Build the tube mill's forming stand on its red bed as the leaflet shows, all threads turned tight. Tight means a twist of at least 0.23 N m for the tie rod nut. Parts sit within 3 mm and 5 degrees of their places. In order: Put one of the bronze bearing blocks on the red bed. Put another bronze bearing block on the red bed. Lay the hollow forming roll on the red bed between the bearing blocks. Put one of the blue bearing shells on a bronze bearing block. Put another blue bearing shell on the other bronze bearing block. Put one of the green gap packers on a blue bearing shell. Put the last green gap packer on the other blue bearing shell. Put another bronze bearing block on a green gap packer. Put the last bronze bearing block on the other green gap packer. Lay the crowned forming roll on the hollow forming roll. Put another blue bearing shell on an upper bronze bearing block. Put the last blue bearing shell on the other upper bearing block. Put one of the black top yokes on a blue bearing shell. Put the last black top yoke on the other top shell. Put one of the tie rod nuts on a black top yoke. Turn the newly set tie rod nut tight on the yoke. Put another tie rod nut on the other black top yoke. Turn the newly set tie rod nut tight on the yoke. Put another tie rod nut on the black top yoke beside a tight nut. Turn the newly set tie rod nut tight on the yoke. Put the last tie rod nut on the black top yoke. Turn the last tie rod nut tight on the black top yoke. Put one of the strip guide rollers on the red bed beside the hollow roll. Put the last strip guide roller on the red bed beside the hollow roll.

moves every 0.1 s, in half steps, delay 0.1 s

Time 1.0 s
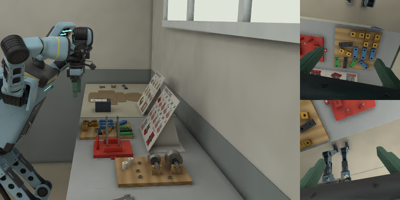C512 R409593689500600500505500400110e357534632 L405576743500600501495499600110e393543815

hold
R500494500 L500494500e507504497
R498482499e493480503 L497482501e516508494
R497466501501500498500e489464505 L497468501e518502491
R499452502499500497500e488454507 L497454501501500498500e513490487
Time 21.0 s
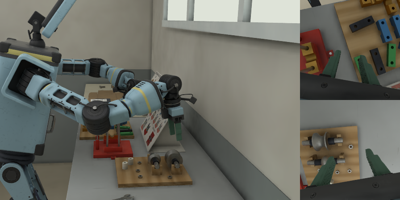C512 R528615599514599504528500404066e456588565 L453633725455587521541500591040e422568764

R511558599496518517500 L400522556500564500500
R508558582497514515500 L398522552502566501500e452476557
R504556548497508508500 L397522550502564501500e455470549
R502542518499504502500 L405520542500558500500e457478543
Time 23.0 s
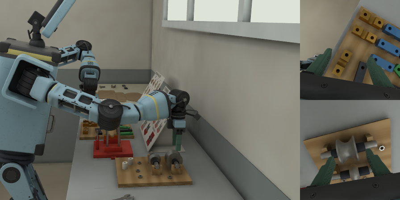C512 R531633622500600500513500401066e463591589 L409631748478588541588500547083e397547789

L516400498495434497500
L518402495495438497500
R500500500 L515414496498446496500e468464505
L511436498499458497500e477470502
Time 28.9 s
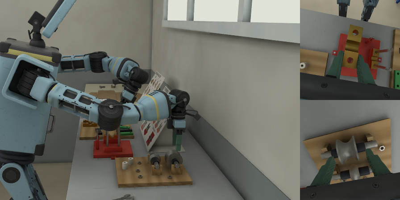C512 R531634622500600500513500401066e463591588 L460613667450586494488500599028e432556723

L503522502
hold
L502500501
hold
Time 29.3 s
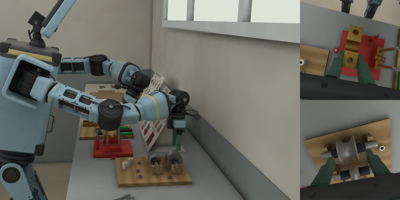C512 R531634622500600500513500401066e463591588 L462617667450587493486500599028e433559722

hold
L499508502500498500500
L501520503
L501522503
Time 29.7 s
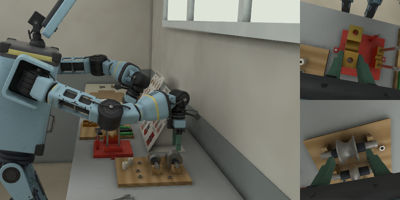C512 R531634622500600500513500401066e463591588 L462618667451587493486500599028e433560722

L500518500
L500510500
hold
hold
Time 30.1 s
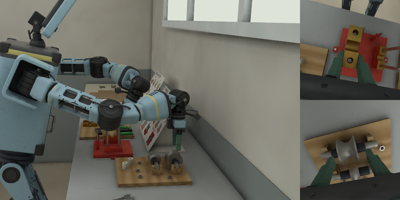C512 R531634622500600500513500401066e463591588 L462623667451587493485500599028e433562722

L500526500
L500556500e499526490
L500574500
L500574500
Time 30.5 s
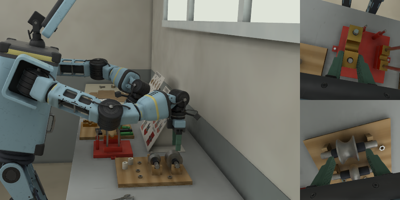C512 R531634622500600500513500401066e463591588 L462629667451587493485500599028e433566721

L498574499
L500566500
L500550500
L500532500
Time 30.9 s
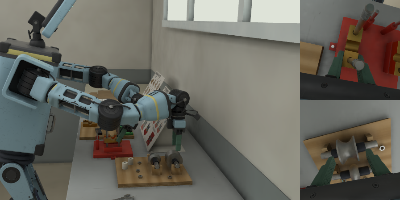C512 R531634622500600500513500401066e463591588 L462645667450587493485500599028e432576717

L500514500
hold
hold
L500502500500500500510
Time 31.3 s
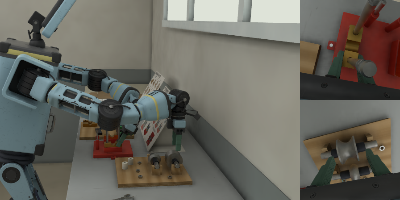C512 R531634622500600500513500401066e463591588 L462650667450586493485500599028e431579716

L500502500500500500508
hold
hold
L509486501
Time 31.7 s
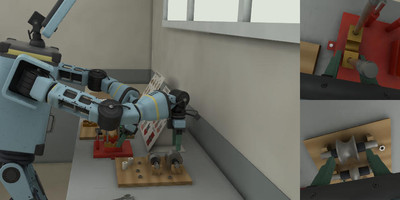C512 R531634622500600500513500401066e463591588 L462650667450586493485500599036e431579715

L522460503
L533440522500496500500
L542436556500488500500
L538452588500482500504
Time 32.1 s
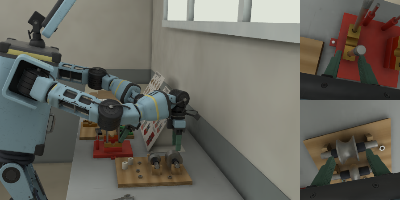C512 R531634622500600500513500401066e463591588 L466642669450586492484500599036e432575715

L522480611500476500500
L511500620500474500500e493482615
L508506623500474500500e485486605
L509506621500472500500
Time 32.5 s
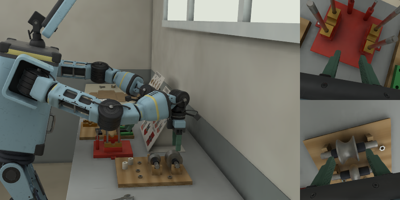C512 R531634622500600500513500401066e463591588 L472636692453587484468500595040e432570735

L508508623500472500500
L505510623500474500500
L505508623500474500500
L502506624502472501500
